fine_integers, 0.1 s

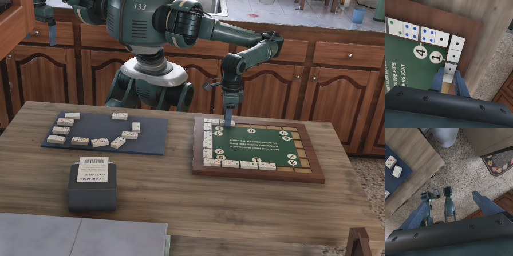R 364 -203 1063, 0 0 -100, 0 -100 0, 110. L 212 488 883, -2 0 -100, -89 -46 1, 24. Base. Camera 1523 1001 1647, -78 -38 -50, -48 88 7
36367,-20301,106258,-31404,-3,-6,11000,21226,48786,88292,26821,-16229,-251,2386,0,0,0

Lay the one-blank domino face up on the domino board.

36394,-20272,106243,-31408,-2,0,11000,21232,48808,88130,26809,-16176,-192,1486,4,1,0
